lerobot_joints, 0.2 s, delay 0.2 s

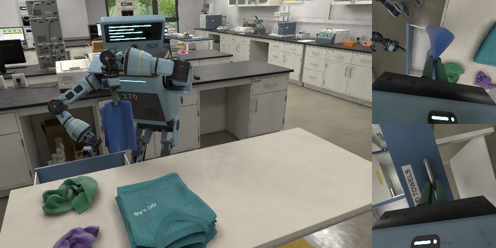R joints 76 47 -123 109 -53 -73 35, 430 -213 691, 93 22 -30, -29 -9 -95, 12. L joints 135 23 -84 92 109 -103 23, 479 77 1112, -1 1 -100, 76 65 0, 8. Torso joints 408. Base. Camera 1608 795 1516, -88 -29 -37, -31 95 -3
{"right_j1.pos": 76.2, "right_j2.pos": 47.3, "right_j3.pos": -123.4, "right_j4.pos": 108.6, "right_j5.pos": -52.6, "right_j6.pos": -72.6, "right_j7.pos": 35.2, "right_grip.pos": 11, "left_j1.pos": 135.4, "left_j2.pos": 22.6, "left_j3.pos": -83.8, "left_j4.pos": 92.3, "left_j5.pos": 108.6, "left_j6.pos": -102.8, "left_j7.pos": 22.9, "left_grip.pos": 7, "t1.pos": 407.6, "forward.pos": 0.0, "left.pos": 0.0, "turn_left.pos": 0.0}

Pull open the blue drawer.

{"right_j1.pos": 75.4, "right_j2.pos": 48.7, "right_j3.pos": -123.7, "right_j4.pos": 110.2, "right_j5.pos": -53.7, "right_j6.pos": -72.6, "right_j7.pos": 36.5, "right_grip.pos": 0, "left_j1.pos": 135.5, "left_j2.pos": 22.7, "left_j3.pos": -83.7, "left_j4.pos": 92.6, "left_j5.pos": 108.7, "left_j6.pos": -102.8, "left_j7.pos": 22.9, "left_grip.pos": 5, "t1.pos": 407.6, "forward.pos": 0.0, "left.pos": 0.2, "turn_left.pos": 0.0}
